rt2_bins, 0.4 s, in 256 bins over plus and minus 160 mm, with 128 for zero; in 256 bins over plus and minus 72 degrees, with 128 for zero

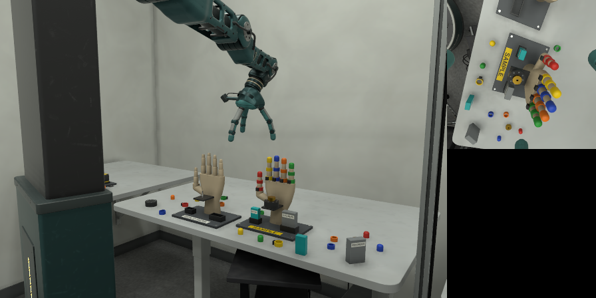R 557 278 340, 6 12 -99, 99 9 7, 148, tips 0 -84 153, 73 42 153, -73 42 153. Base. Camera -257 -669 459, 59 79 -14, 80 -60 0

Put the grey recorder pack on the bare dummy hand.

0 166 114 127 144 111 148 0 128 128 128 128 128 128 128 128 128 128 128 128
